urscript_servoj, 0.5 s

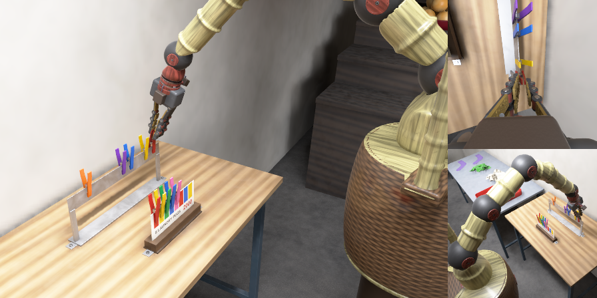R joints -18 51 8 80 -5 22 -80, 791 240 209, 34 7 -94, 92 21 35, 14. Torso joints 397. Camera -226 1058 819, 59 -66 -46, -74 -67 3
servoj([-0.3163, 0.8820, 0.1317, 1.3905, -0.0935, 0.3803, -1.3951])
rq_move(228)
set_torso([0.397])

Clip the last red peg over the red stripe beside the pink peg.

servoj([-0.3337, 0.7156, 0.1657, 1.5512, -0.1120, 0.3612, -1.3606])
rq_move(255)
